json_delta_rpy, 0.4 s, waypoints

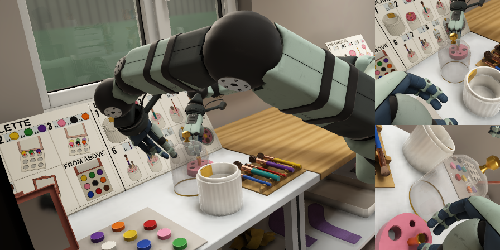R 601 -132 71, 0 1 -100, -15 99 1, 22, tips 13 22 105, 20 57 105, 5 56 105, -8 34 56. L 491 202 203, -48 -35 -80, -78 59 21, 22, tips 13 -22 105, 20 -57 105, 5 -57 105, -9 -34 56. Base. Camera 91 809 469, 48 -83 -28, -88 -46 -12

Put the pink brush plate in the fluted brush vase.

{"right": {"position": {"x": 0.5, "y": -1.1, "z": -32.5}, "rotation": {"roll": -0.4, "pitch": -0.1, "yaw": -0.5}, "thumb": {"thumb_x": -0.1, "thumb_y": -0.1, "thumb_z": 0.0}, "index": {"index_x": 0.0, "index_y": -0.1, "index_z": -0.4}, "middle": {"middle_x": 0.0, "middle_y": -0.2, "middle_z": 0.2}, "ring": {"ring_x": 0.8, "ring_y": 0.0, "ring_z": -0.5}}, "left": {"position": {"x": 0.1, "y": 0.1, "z": -0.2}, "thumb": {"thumb_x": 0.2, "thumb_y": 0.0, "thumb_z": 0.0}, "index": {"index_x": 0.0, "index_y": 0.1, "index_z": -0.4}, "middle": {"middle_x": 0.0, "middle_y": 0.7, "middle_z": 0.4}, "ring": {"ring_x": 0.8, "ring_y": 0.0, "ring_z": -0.4}}}
